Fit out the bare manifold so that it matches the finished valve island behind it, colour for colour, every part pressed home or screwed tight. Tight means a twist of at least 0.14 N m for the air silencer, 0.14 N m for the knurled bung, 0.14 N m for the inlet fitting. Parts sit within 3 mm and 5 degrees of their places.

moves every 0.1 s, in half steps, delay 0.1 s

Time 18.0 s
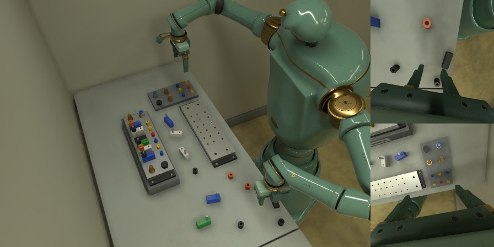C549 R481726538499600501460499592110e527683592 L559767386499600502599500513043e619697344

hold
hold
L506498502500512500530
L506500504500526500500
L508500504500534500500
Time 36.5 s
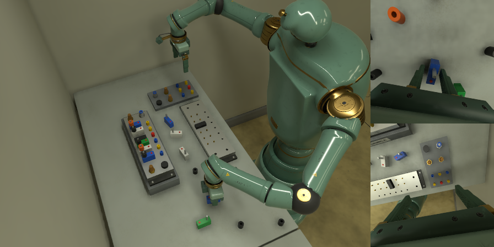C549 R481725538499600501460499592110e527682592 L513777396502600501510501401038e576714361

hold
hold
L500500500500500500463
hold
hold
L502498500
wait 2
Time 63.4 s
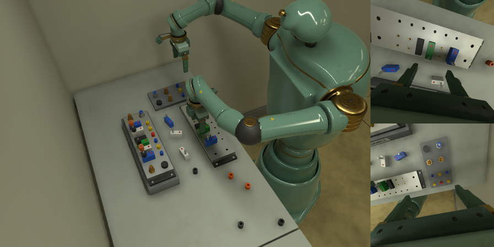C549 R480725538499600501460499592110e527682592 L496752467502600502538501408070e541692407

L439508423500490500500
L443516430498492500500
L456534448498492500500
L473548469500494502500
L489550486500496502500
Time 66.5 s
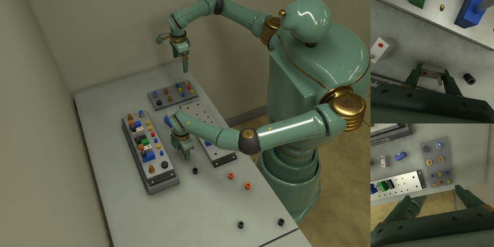C549 R480725538499600501460499592110e527682592 L483777450502600502546500411051e543707410

L500498500500500500490
L502498500500500500490
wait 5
L500492500
L500484500
L500474498
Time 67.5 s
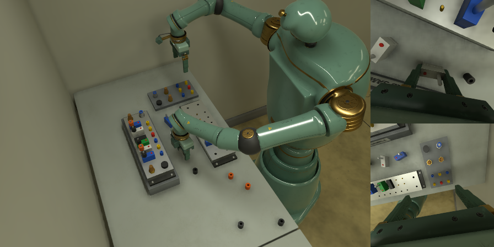C549 R480725538499600501460499592110e527682592 L483776451502600502546500411051e543707410

L502464498
L502450500
L502440502
L502434502500506500500
L504436502500512500500
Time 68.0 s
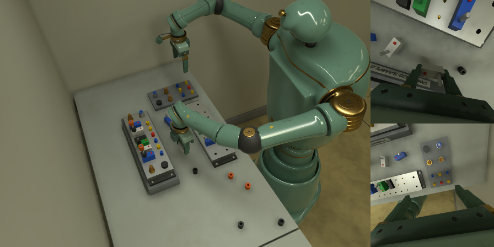C549 R480725538499600501460499592110e527682592 L483765450502600501545501411051e542702407

L508448504500522500500
L512464506500532500500
L516474511500538500500
L517480513500538498500
L521486515500538498500
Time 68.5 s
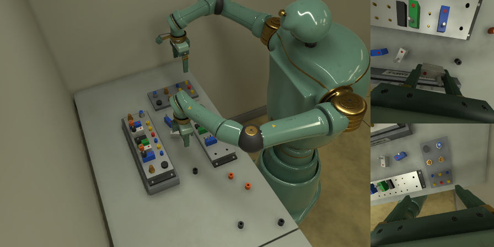C549 R480725538499600501460499592110e527683592 L487754453502600501518501402051e542696404

L523490517500540500500
L525492517500540500500
L527494517500538500500
L527496519500538500500
L525498519500538500500
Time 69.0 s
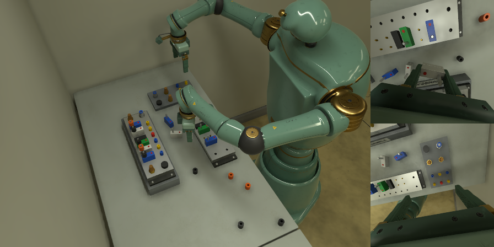C549 R480725538499600501460499592110e527682592 L494752457502600500483501402051e542696402

L525498517500538500500
L525498515500538500500
L525500515500538498500
L525500519500540498500
L525500521500540500500
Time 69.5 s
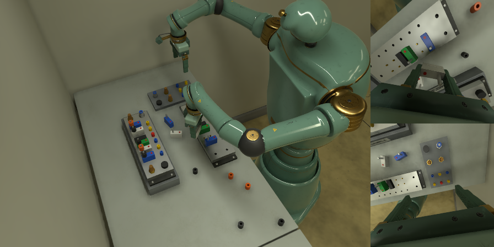C549 R480725538499600501460499592110e527682592 L501752461503600500449501414051e543698402

L525500519500538500500
L525502519500538500500
L525504519500538500500
L525508517500538500500
L525510515500538500500
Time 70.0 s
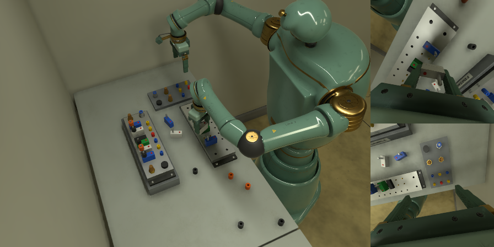C549 R480725538499600501460499592110e527682592 L507753465502600499423501437051e543701403

L521516513500538500500
L517520513500538500500
L514526509500534500500
L508530506500528500500
L504534502500516500500
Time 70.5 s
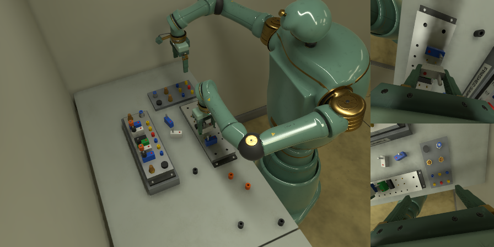C549 R480725538499600501460499592110e527682592 L511759467502600498407501464051e544707404

L500534500
L500528500
L500518500
hold
hold
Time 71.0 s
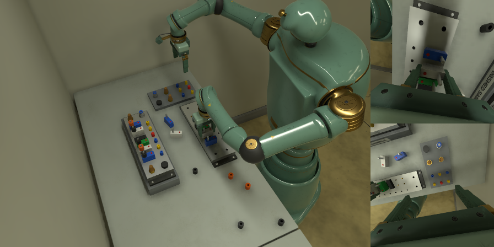C549 R480725538499600501460499592110e527682592 L511766467502600498406501466051e545712404

hold
L502500500
L502502500500502500500
L502504500
L502506500
L504506502
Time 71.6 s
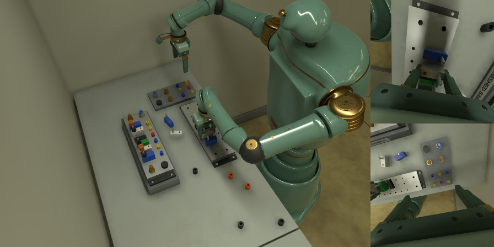C549 R480725538499600501460499592110e527682592 L511766467501600498406501467051e545712404

L504504502
L504504500
L502504500
L500504500
L500502500
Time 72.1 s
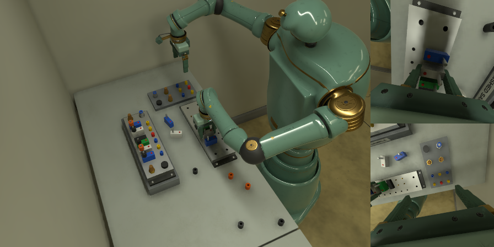C549 R480725538499600501460499592110e527682592 L512768467502600498406501467051e546713405

L502504500
L502504500
L502506500
L502506500e504512502
L502506500
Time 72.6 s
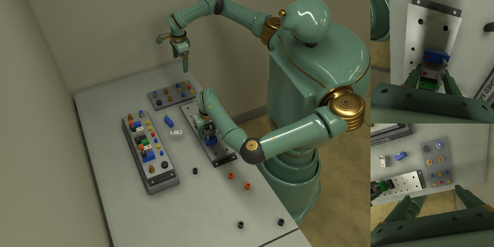C549 R480725538499600501460499592110e527682592 L512769467501600498406501467051e546714405

hold
hold
L502508498
L502510498
L502512498
L502512498
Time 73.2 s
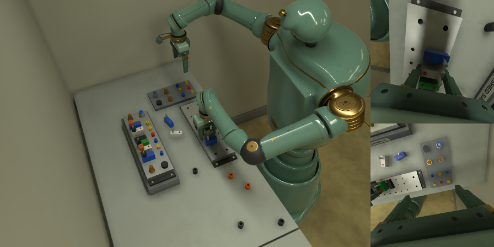C549 R481725538499600501460499592110e527682592 L512769467501600498406500467051e546715405

L502514498
L502516498
hold
L502512498
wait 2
L502510498
L502506500
L502504500
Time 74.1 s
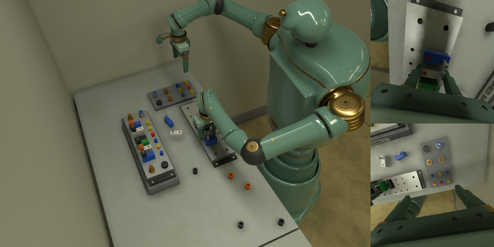C549 R481725538499600501460499592110e527683592 L512770467501600498406500467051e546715405

L502500500
hold
L502498498
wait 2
L502498500500500500514
L502498500500500500509
hold
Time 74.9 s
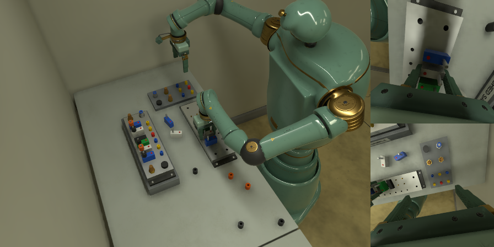C549 R480725538499600501460499592110e527682592 L512770467501600498406500467061e546715405

hold
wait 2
L500492500
L500484500
L500472500
L502460500
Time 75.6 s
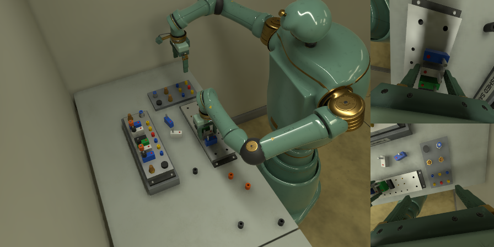C549 R480725538499600501460499592110e527683592 L512767467501600498406501467060e546713404

L502446498
L504438490
L512446460
L519460429
L526480409e529492417
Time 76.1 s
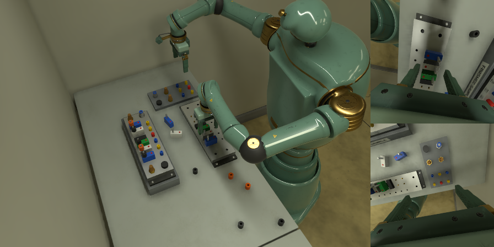C549 R480725538499600501460499592110e527683592 L514754459501600498406500467060e546704396

L528498401e540506414
L528508399e548512414
L526510399
L526510397
L526510395
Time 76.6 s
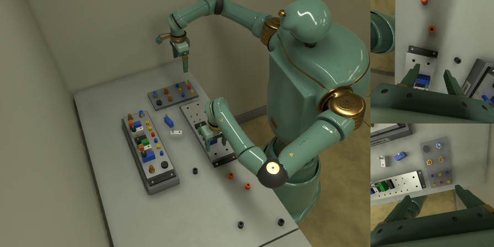C549 R480725538499600501460499592110e527683592 L520754436501600499406500467060e555705378

L528510395
L530512397
L530512401e572510445
L530510403e574508451
L530510401e576504455
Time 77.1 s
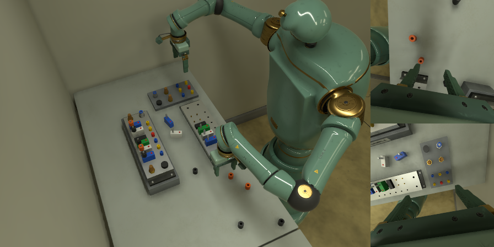C549 R480725538499600501460499592110e527683592 L528757407501600499406500467060e578707357

L528512399
L528514399
L528512399
L526512403
L524514409
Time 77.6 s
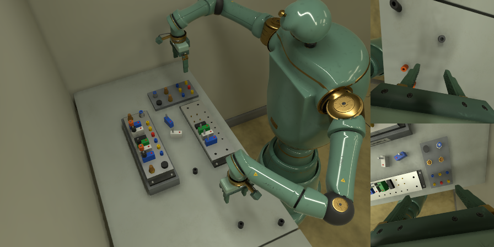C549 R480725538499600501460499592110e527683592 L535760381501600499406501467060e597706348

L519522423
L517530439
L511538464
L507540486
L502532498
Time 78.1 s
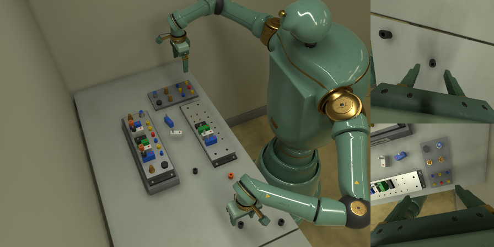C549 R480725537499600501460499592110e527683592 L539769368501600499406501467060e605707347

L500518500
L500508500
hold
hold
L500498502
L500498502500500500478
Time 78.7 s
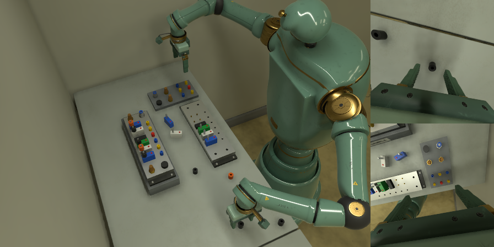C549 R480725538499600501460499592110e527683592 L539772368501600498406501467060e605708347

L500504502
L500510500
L500516500
L498518500
L500520500
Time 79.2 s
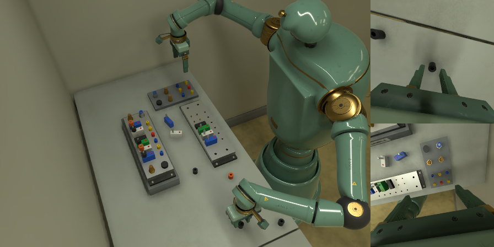C549 R480725538499600501460499592110e527683592 L538774368501600498406501467038e605710347

L500518500
L500516502
L502514502
L502508500
hold
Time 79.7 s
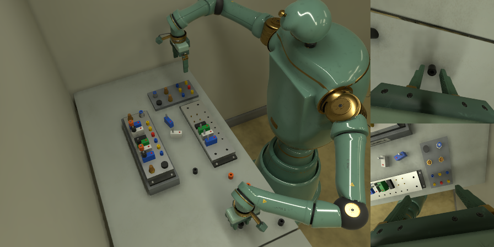C549 R480725538499600501460499592110e527683592 L538778368501600498406501467038e605711348

hold
L500500500500498500462
hold
L500500500500500500500
hold
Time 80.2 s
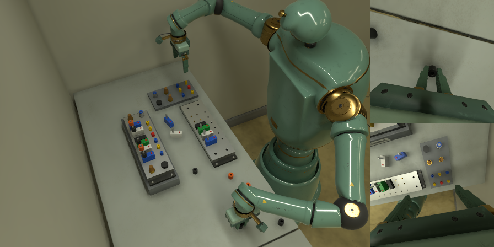C549 R480725538499600501460499592110e527683592 L538779368501600498406501466019e604712348

L502498500
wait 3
L500492502
L500486500
L500474500
L500464498
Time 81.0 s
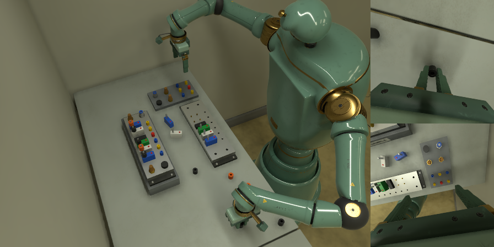C549 R480725538499600501460499592110e527683592 L538776368501600498406501467019e605710348

L502454500
L502444498
L500432500
L498424506
L493426528
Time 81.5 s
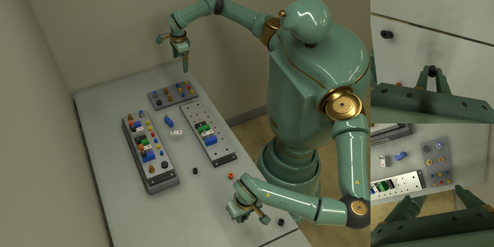C549 R480725537499600501460499592110e527683592 L538760368501600498406500467019e605704346

L486436553
L479458579
L474480593
L472494601
L470498601
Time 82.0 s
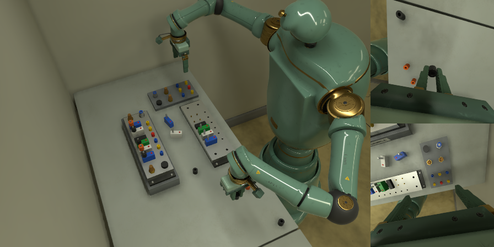C549 R480725538499600501460499592110e527683592 L533751388501600498406501467019e591703349

L470500601
L470502601
L470500599
L472500597
L470498595
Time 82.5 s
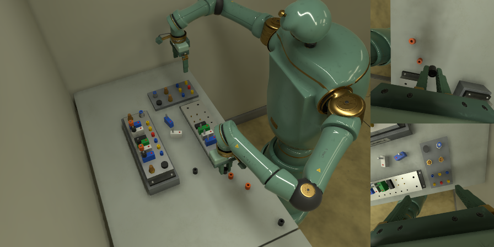C549 R480725538499600501460499592110e527683592 L524751414502600498406501467019e570703361

L470498597e431504565
L468498597e435504571
L470500597e439502574
L472498599e443500578
L472498601e448500584
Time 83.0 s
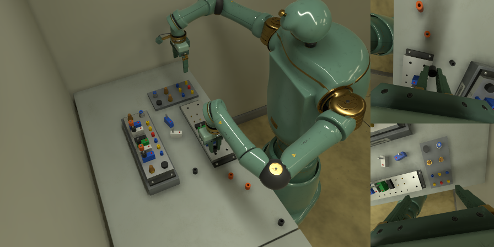C549 R480725538499600501460499592110e527683592 L516751439502600498406501467019e553703380

L470498599e454498586
L472498595e460496586
L474498587e469498581
L475498579e475500575
L477502567e481502567
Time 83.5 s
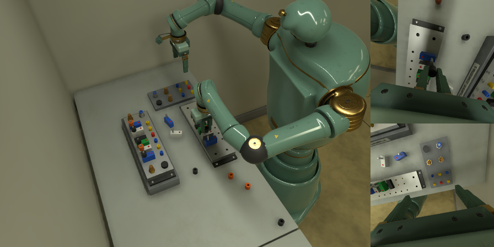C549 R480725538499600501460499592110e527683592 L509751463502600498406501467019e543702402

L482504557e488502560
L484506541e494506546
L489510530
L493512514
L498510504
